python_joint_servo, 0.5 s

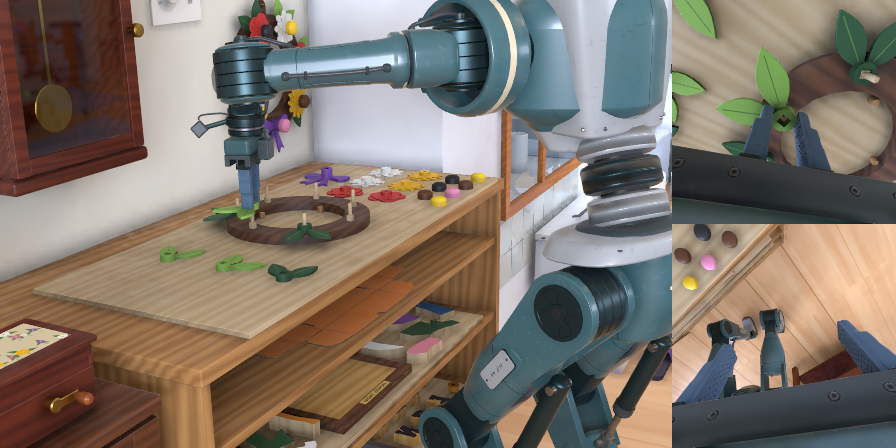R joints -12 133 26 127 -51 72 -135, 329 -255 273, 0 0 -100, 0 -100 0, 110. L joints 86 65 -97 96 -93 80 -107, 462 363 81, 0 0 -100, 66 -75 0, 24. Torso joints 338. Base. Camera -933 1121 492, 80 -54 -28, -57 -82 -4
right.servo_j([-0.218, 2.316, 0.449, 2.219, -0.890, 1.259, -2.349])
right.gripper.move(0.110)
left.servo_j([1.507, 1.132, -1.690, 1.678, -1.617, 1.395, -1.870])
left.gripper.move(0.024)
torso.move(0.338)
base.move(0.000, 0.000, 0.000)

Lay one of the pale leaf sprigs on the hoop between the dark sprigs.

left.servo_j([1.434, 1.110, -1.710, 1.646, -1.654, 1.312, -1.871])
left.gripper.move(0.000)
